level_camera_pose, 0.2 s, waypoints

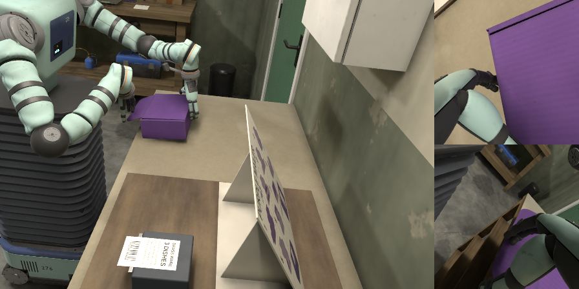R -259 591 1106, 0 100 0, 8 0 100, 65, tips 12 0 104, 18 79 105, 4 77 105. L -55 567 1173, -17 85 50, -45 -52 73, 81, tips 13 18 99, 17 -97 100, 3 -98 101. Base. Camera 657, 5 53 85, 99 -10 0
R435648527500600500508500600065t500500500i500500500m500500500 L486642543483585550455448573081t500500500i500500500m500500500 B500500500

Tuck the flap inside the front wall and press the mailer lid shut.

R435653527500600500508500600066m500500501 Lt500501499i500500499m500500499
